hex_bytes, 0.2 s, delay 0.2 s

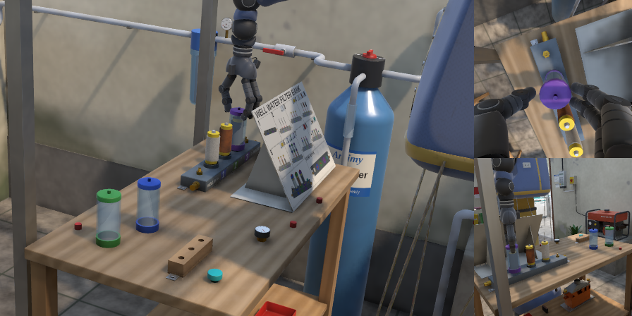R 54 630 2132, 0 100 0, 70 0 -71, 63, tips 0 -43 176, 15 42 178, -15 43 178. Base. Camera 798, 3 35 94, 100 -8 0

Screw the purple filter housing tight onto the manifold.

7F47FD8008097FB3479668008158008007E78008007EE800800800800
